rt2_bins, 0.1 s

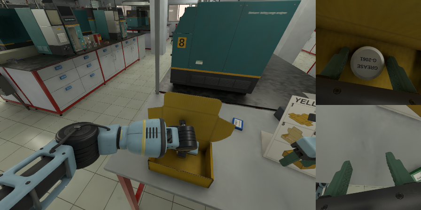R 382 -444 1002, 14 0 -99, -1 -100 0, 60. L 504 -105 875, 39 -11 -91, -27 -96 0, 66. Base. Camera 165 2 1394, 80 2 -60, 2 -100 0

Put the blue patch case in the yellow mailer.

0 128 128 128 128 128 128 117 124 129 144 128 128 128 102 128 128 128
